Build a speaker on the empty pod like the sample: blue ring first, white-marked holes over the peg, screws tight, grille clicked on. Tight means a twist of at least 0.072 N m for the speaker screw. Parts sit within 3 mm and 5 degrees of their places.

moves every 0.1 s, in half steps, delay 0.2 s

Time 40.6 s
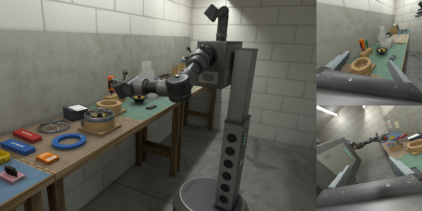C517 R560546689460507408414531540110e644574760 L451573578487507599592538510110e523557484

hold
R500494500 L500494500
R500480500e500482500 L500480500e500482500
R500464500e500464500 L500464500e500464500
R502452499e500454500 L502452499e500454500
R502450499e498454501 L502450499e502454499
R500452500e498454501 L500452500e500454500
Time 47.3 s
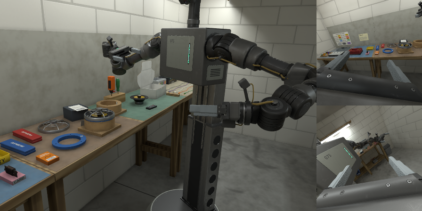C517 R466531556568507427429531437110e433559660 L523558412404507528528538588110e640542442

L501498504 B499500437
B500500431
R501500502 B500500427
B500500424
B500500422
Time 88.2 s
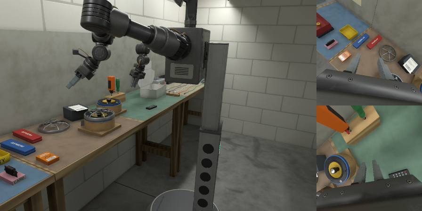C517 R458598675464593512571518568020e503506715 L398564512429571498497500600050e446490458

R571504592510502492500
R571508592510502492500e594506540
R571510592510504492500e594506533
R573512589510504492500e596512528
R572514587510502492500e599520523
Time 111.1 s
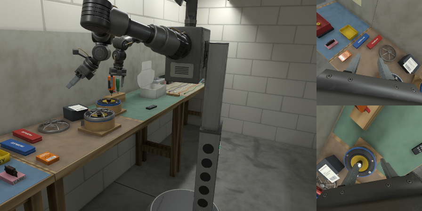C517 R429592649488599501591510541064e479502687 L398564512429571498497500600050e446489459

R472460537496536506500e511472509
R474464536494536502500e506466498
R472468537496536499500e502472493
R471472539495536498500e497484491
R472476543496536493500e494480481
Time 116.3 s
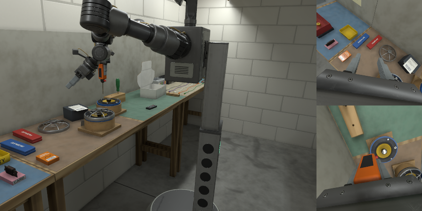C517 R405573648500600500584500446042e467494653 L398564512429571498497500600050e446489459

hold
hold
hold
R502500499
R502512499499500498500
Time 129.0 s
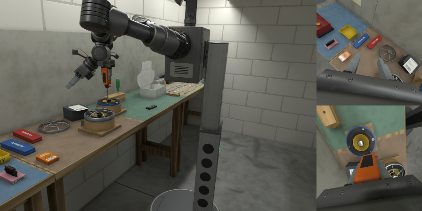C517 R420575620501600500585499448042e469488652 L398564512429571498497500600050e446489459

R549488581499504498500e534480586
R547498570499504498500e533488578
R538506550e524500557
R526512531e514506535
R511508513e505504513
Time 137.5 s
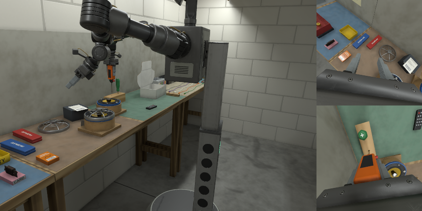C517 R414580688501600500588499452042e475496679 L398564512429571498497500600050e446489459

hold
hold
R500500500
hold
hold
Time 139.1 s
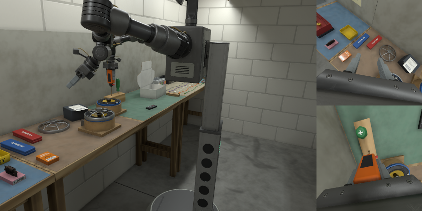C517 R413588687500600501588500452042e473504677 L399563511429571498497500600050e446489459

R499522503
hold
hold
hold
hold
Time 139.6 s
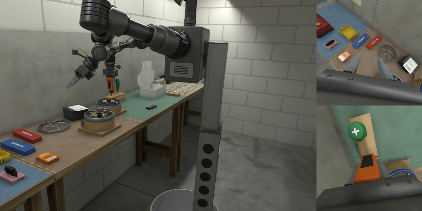C517 R413601687501600500588499453042e472512676 L398564512429571498497500600050e446489459

hold
hold
R500496500
hold
R499498503
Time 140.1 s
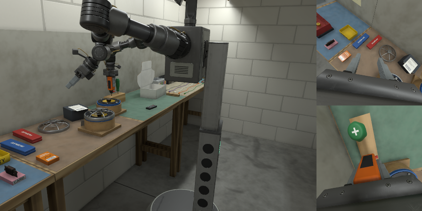C517 R413601687501600500588499453042e472512677 L398564512429571498497500600050e446489459

hold
hold
R498500501503500501522 L492512509499502498503
R498496501 L481528519501502496500
R500480500 L465550533501504491500
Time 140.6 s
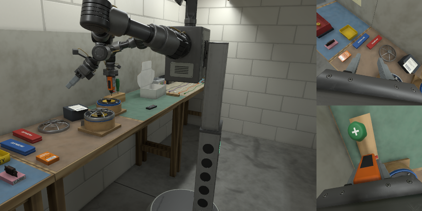C517 R413601687501600500588499453042e472513676 L398564512429571498497500600050e446489459

R501460502 L456566545501506485500
R500434500 L451574555501508478500
R502420499 L449572560500510477500
R502420499502496499500 L448568564501514478500e461526560
R505432502504490499500 L447562567502516482500
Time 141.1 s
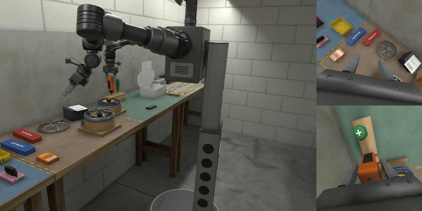C517 R413593687501600501588500453064e473507677 L389578521438578501501500600053e439496466

R512440504510480499500 L443558568501516489500
R522442509515474499500 L439558569499518496500
R532454514518470502500 L438556572498520501500
R540468518519468506500 L439554569499522504500
R543480521518468509500e550452555 L439558569499522504500
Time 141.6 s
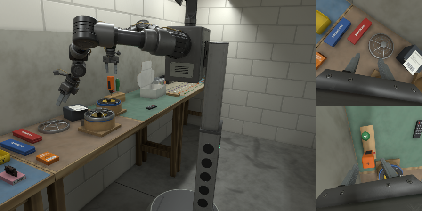C517 R415575688500600508593502464064e476492679 L373595539449586508514500599053e429505483

R543490521515468507500 L442562564500522500500
R541500520515468506500 L444564559499520496500e487546585
R538504519516468505500 L449564549501516496500
R538506519516466505500 L462554538501512496500
R539508521516466503500e538498542 L479538520499508498500
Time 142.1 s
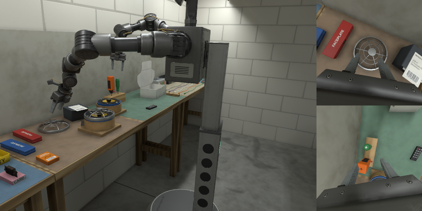C517 R426570693489597522599512494064e488481693 L358611555452586516533501595053e424518503

R539508521516468503500e536508543 L491518510
R541508520515468501500e534506537
R541508520517468501500e532504531 L500498500500500500500
R541508522519468500500e532508533
R542506524518468498500e536516536
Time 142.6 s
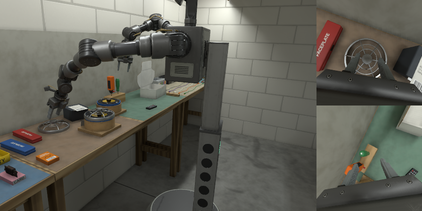C517 R436572699478592531595514526064e498480703 L352619561455587519539500592053e424526514

R543504526521468499500
R545500527522470501500
R550494527522472503500
R551486527523472505500
R554478528524472509500
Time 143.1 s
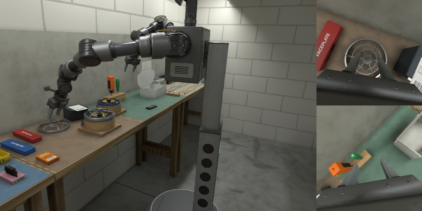C517 R447573705467586540583506555064e508482712 L352619561455587519539500592053e424526513

R553466526521474512500
R553458524517476513500
R542462517512482511500
R529470511507486508500
R512484504
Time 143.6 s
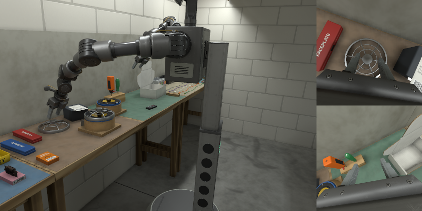C517 R461566712450574545567500574064e527483722 L352619561455587519539500592053e424526513

hold
R497500499
hold
hold
L503498501
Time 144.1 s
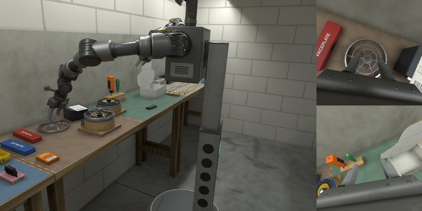C517 R465562713444570544562500578064e536484726 L352619561455587519538500592053e424526513

R502498499
R504498499 L503500501
hold
hold
L500498500
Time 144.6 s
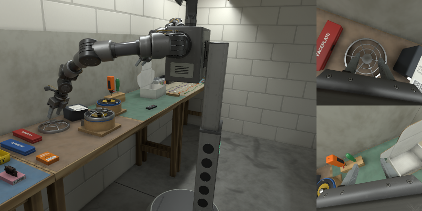C517 R465562713444570544562500578064e536484725 L352619561455587519539500592053e424525513

hold
L499506498500498500500
L496524495500496500500
L496538495500494500500
L498542494
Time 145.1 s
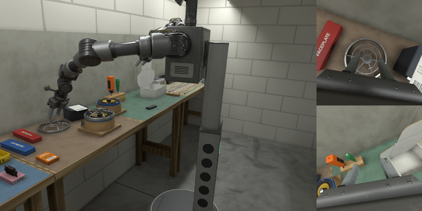C517 R465562713444571544562500578064e536484726 L352619561455587518538500592053e424526513

L499532496
L500516500
hold
hold
L501498497500500500469
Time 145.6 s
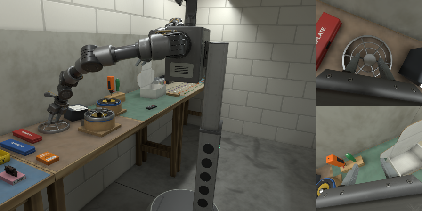C517 R465562713444571544562500578064e536484725 L352628560455587517536500593053e425532516

hold
L500500500
hold
hold
hold
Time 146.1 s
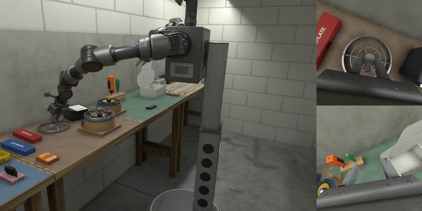C517 R465562713444571544562500578064e536484725 L352628560455587517536500593034e425532516

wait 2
L500482500
L501458502
L506430506
R502498499 L520412514500502500500
L532406527
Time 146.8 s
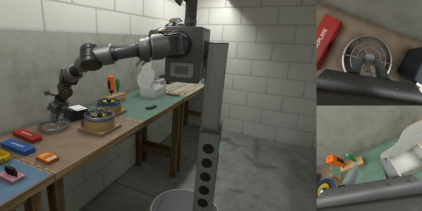C517 R465562713444571544562500578064e536484725 L352624560455587517536500593034e424529515

L545414540500502500500
L554428553499502498500
L558438565499504498500e500448523
L561450574e502456535
L563460578500504500500e502466544
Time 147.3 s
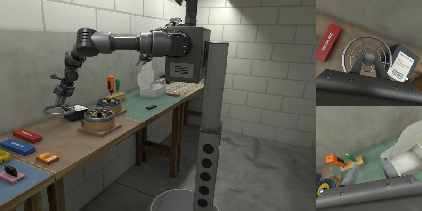C517 R465562713444570544562500578064e536484725 L361602568455587518537500593034e423513510

L564472582500504500500
L564476584500504500500
L565484586500504500500
L563490586500504500500
L566496587500506500500
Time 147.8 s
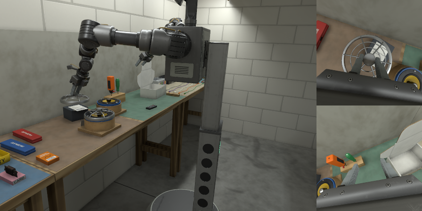C517 R465562713444571544562500578064e536484725 L378592589455587519540500592034e424505522

L566500583
L568504582500504500500
L568510582500504500500e524506583
L571516577500504500500e526510578
L574518574500504500500e530512574
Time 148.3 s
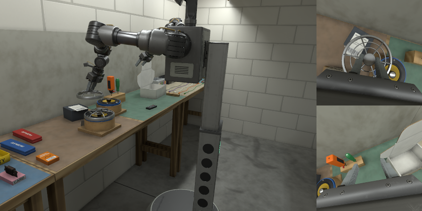C517 R465562713444571544562500578064e536484725 L395592612456587521544500590034e427505542

L574524568500504500500
L568526557
L556526540
L537520523502502499500
L518512511
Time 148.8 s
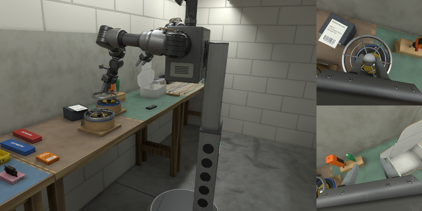C517 R465562713444571544562500578064e536484725 L414597631457587522546501589034e435510561

hold
hold
hold
hold
hold
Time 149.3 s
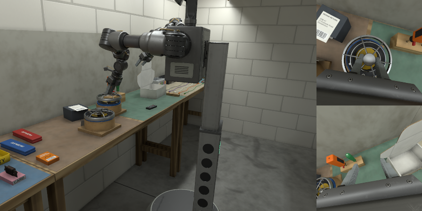C517 R465562713444571544562500578064e536484725 L418600634457587523547500588034e437512565

L499500498
L499500496
hold
hold
L500498500
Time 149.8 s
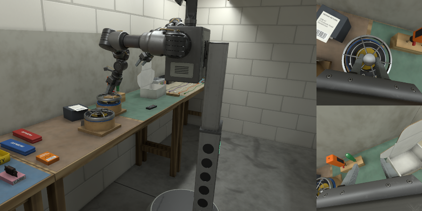C517 R465562713444571544562500578064e536484725 L418600634457587523547500588034e437512564

hold
L498504501498500501500
L496514499
L497524497500498500500
L499526498
L499524498
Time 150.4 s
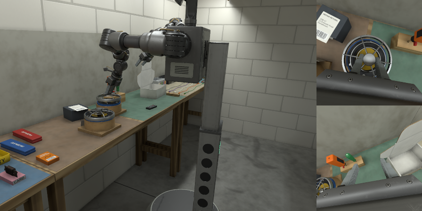C517 R465562713444571544562500578064e536484725 L418602634457588522547501588034e437513565

L500518500
L500514500
L500514500
L500518500
L499524498
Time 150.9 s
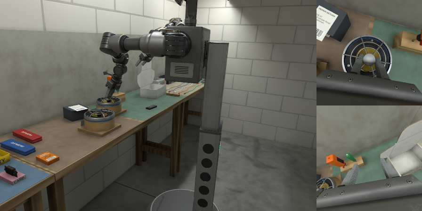C517 R465562713444570544562500578064e536484725 L417607634457587522546500589034e437517565

L499526498
hold
hold
L499534498496502493500
L499540498495502491500
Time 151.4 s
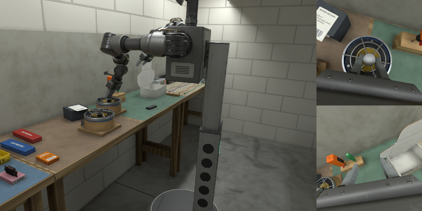C517 R466562713444570544562500578064e536484725 L418607634455586523546500589034e437518565

L499538498497502491500
hold
hold
L497518499
L497502499
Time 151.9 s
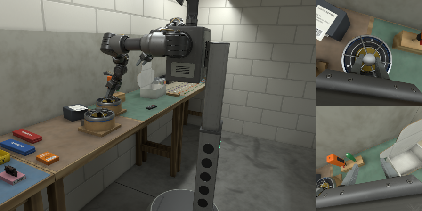C517 R466562713444570544562500578064e536484725 L418608633457587523547500588034e437518565

L497498499
L497494499
hold
hold
hold
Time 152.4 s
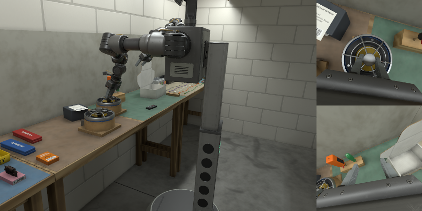C517 R465562713444571544562500578064e536484725 L418608633460589522547500588034e437517565

hold
L497496499
L497500499501500502520
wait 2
L498502501500500500500
L500498500
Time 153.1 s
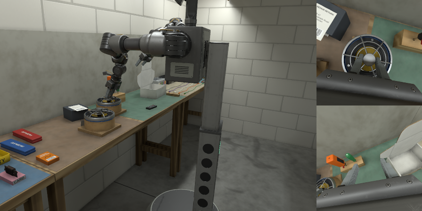C517 R465562713444570544562500578064e536484725 L417608633460589522547500588043e437517565

L502482499
L501462497
L508438491501500497500e492452484
L519424481502502495500e487440473
L532422464504502494500e480438454
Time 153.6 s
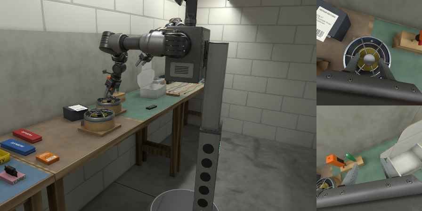C517 R465562713444571544562500578064e536484725 L417604633459589522547500588054e437515564

L545434447506502492500e476450443
L554440435507502489500e475454433
L557446432506502487500e479458431
L553446440506502487500e484458436
L546446450505504490500
